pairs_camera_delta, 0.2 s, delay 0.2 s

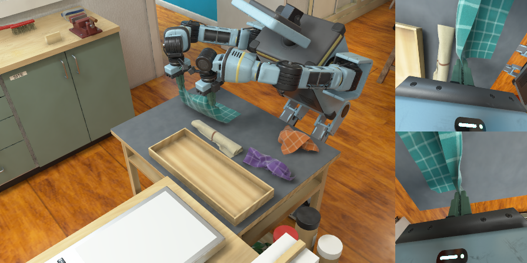R -74 -206 1760, 12 77 63, -76 48 -44, 3. L 61 -124 1623, 13 73 68, 75 -51 41, 2. Base. Camera 1890, -6 -79 -62

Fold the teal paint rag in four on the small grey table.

R: position x=-12 y=+24 z=+3 rotation rx=+0.5 ry=-1.1 rz=+1.2 grip=+2 | L: position x=-13 y=+23 z=+4 rotation rx=-2.6 ry=-0.9 rz=+1.4 grip=+2
